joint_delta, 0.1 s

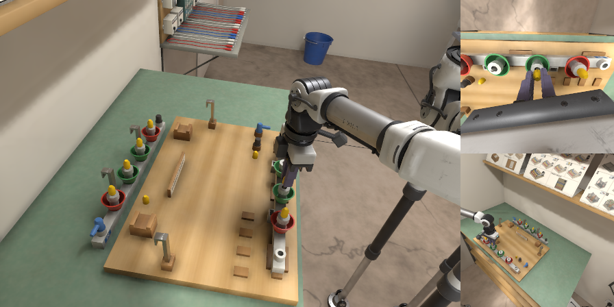R joints -81 104 92 142 83 78 106, 538 52 123, 0 -1 -100, -25 97 -1, 15. Torso joints 653. Base. Camera 638 628 652, 5 -77 -64, -99 -14 9

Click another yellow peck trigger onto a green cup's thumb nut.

R504494520501521492495493
